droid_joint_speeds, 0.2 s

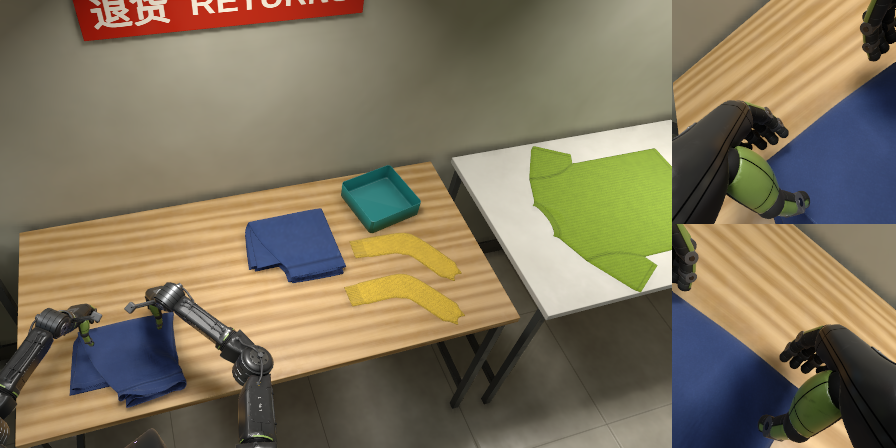R joints 80 15 -64 61 58 -73 36, 661 -56 76, -10 14 -98, 99 14 -8, 65, tips 15 7 124, 21 87 125, 4 87 125, -13 88 122, -27 89 109. L joints 92 27 -89 64 82 -60 32, 658 124 77, -12 -13 -98, -98 19 9, 65, tips 15 -7 124, 21 -87 125, 4 -87 125, -13 -87 121, -27 -88 110. Torso joints 299. Base. Camera -367 -156 1673, 59 -26 -77, -32 -94 8

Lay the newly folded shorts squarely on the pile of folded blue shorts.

[0.01, -0.13, -0.03, -0.26, -0.08, 0.11, -0.06, 0.32, 0.000, 0.000, 0.000, 0.000, 0.000, 0.000, 0.000, 0.000, 0.000, 0.000, 0.000, 0.000, 0.000, 0.000, 0.000, -0.07, -0.09, 0.02, -0.26, -0.04, 0.12, -0.10, 0.33, 0.000, 0.000, 0.000, 0.000, 0.000, 0.000, 0.000, 0.000, 0.000, 0.000, 0.000, 0.000, 0.000, 0.000, 0.000, 0.000, 0.000, 0.000, 0.00]
